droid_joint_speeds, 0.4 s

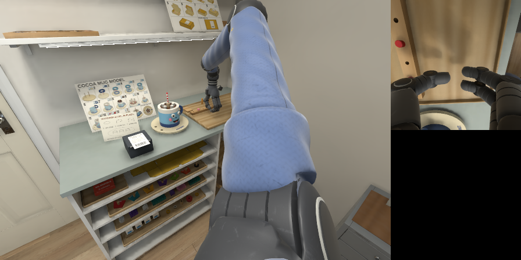R joints -33 126 -28 64 -36 54 -57, 537 -1052 60, -2 3 -100, -88 48 4, 20, tips 0 -22 159, 15 20 160, -15 21 160. Torso joints 623. Base. Head -60 32. Camera 99 -88 560, 43 -73 -53, -86 -51 0

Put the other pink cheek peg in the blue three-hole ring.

[0.03, 0.00, -0.02, 0.02, 0.00, -0.01, -0.01, 0.87, 0.000, 0.000, 0.000, 0.000, 0.000, 0.000, 0.000, 0.000, 0.000, 0.000, 0.199, -0.041, 0.026, 0.00, 0.00]
